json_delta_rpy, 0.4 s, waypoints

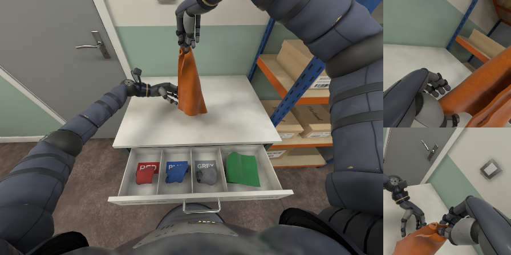R 576 -29 1150, 12 6 -99, 88 45 13, 0, tips 18 42 125, 23 57 127, 5 52 126, -12 47 122, -27 49 109. L 620 12 912, -47 -78 -41, -85 52 0, 48, tips 15 -15 125, 21 -78 125, 4 -78 125, -12 -79 121, -28 -81 109. Base. Head -5 52. Camera 125 -6 1311, 61 -5 -79, -9 -100 0

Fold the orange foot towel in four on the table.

{"right": {"position": {"x": -0.2, "y": 0.0, "z": 0.1}, "rotation": {"roll": 0.0, "pitch": 0.0, "yaw": 0.1}, "thumb": {"thumb_x": 2.5, "thumb_y": 37.3, "thumb_z": -21.1}, "index": {"index_x": -3.9, "index_y": -22.9, "index_z": -11.0}, "middle": {"middle_x": -0.8, "middle_y": -10.0, "middle_z": -4.9}, "ring": {"ring_x": 0.0, "ring_y": -0.1, "ring_z": 0.0}, "little": {"little_x": 0.1, "little_y": 0.0, "little_z": 0.0}}, "left": {"position": {"x": -7.1, "y": -10.2, "z": -1.3}, "rotation": {"roll": 0.0, "pitch": 0.0, "yaw": 0.1}, "thumb": {"thumb_x": 0.1, "thumb_y": 0.2, "thumb_z": 0.0}, "index": {"index_x": -0.1, "index_y": 0.0, "index_z": 0.0}, "middle": {"middle_x": 0.0, "middle_y": -0.1, "middle_z": 0.0}, "ring": {"ring_x": 0.0, "ring_y": -0.2, "ring_z": 0.0}, "little": {"little_x": -0.1, "little_y": -0.2, "little_z": 0.0}}, "base": {"forward": 0.1, "left": 0.0, "turn_left": 0.0}, "head": {"pan": 0.1, "tilt": 0.0}}
